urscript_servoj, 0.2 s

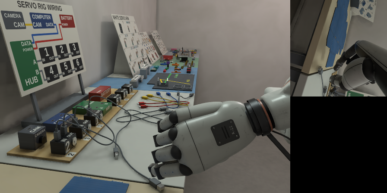R joints -65 31 131 89 -67 -70, 463 333 72, 67 -51 -54, 60 80 0, 1, tips 27 47 178, 30 86 178, 8 53 98, -14 52 85, -30 52 80. Torso joints 584. Base. Camera 396 795 344, 21 -94 -28, -98 -22 1
servoj([-1.1421, 0.5351, 2.2792, 1.5454, -1.1613, -1.2288])
rq_move(253)
set_thumb([0.027, 0.047, 0.178])
set_index([0.030, 0.086, 0.178])
set_middle([0.008, 0.053, 0.098])
set_ring([-0.014, 0.052, 0.085])
set_little([-0.030, 0.052, 0.080])
set_torso([0.584])
set_base([0.000, 0.000, 0.0000])

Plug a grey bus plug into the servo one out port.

rq_move(250)
set_thumb([0.030, 0.046, 0.177])
set_ring([-0.014, 0.051, 0.086])
set_little([-0.029, 0.052, 0.079])
set_base([0.000, 0.000, 0.0005])
